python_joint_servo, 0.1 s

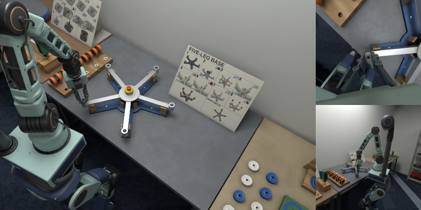R joints -29 10 -16 144 7 26 -44, 301 66 116, 0 0 -100, 78 -63 0, 20. Torso joints 332. Base. Camera -228 -565 1091, 55 23 -80, 43 -90 4
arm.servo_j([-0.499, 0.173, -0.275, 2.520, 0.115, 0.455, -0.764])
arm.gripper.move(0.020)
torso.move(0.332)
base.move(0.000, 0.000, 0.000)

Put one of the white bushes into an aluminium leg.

arm.servo_j([-0.494, 0.186, -0.270, 2.524, 0.124, 0.437, -0.773])
arm.gripper.move(0.000)
